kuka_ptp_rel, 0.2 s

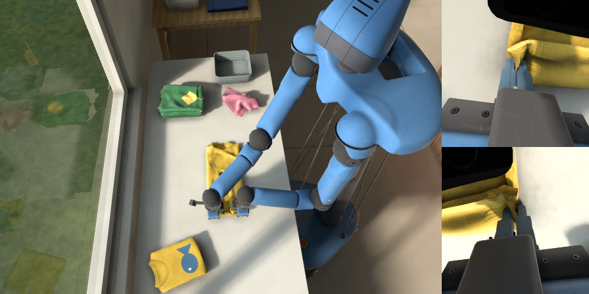R joints -35 43 39 -6 -89 -135, 554 88 15, -3 -14 -99, 16 98 -14, 9. L joints -12 0 105 8 -99 4, 437 106 16, 7 -15 -99, -17 -98 14, 5. Torso joints 668. Base. Camera 616 858 1676, -9 -56 -83, -97 22 -5

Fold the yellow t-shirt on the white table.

R: PTP_REL {A1 0.00, A2 -0.18, A3 0.17, A4 -0.05, A5 0.05, A6 -0.02}
R: GRIP(4.2)
L: PTP_REL {A1 -0.22, A2 0.07, A3 -0.21, A4 -0.03, A5 0.16, A6 0.20}
L: GRIP(6.0)
